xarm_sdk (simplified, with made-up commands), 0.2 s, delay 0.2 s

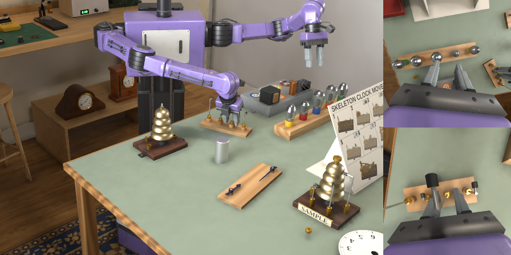R 416 232 46, -33 24 -91, 58 82 0, 34. L 375 557 259, 29 6 -96, 20 -98 0, 38. Base. Camera 2053 -203 917, -87 15 -47, 15 99 3
right.set_servo_cartesian([415.7, 231.6, 46.1, 179.8, -23.8, 144.7])
right.set_gripper_position(307)
left.set_servo_cartesian([375.3, 556.6, 258.9, -179.9, -17.1, 11.6])
left.set_gripper_position(344)
base.move(0.0, 0.0, 0.0)

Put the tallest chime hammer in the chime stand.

right.set_servo_cartesian([415.7, 232.0, 45.5, 179.7, -23.8, 144.7])
right.set_gripper_position(0)
left.set_servo_cartesian([375.2, 556.6, 258.9, -179.9, -17.1, 11.6])
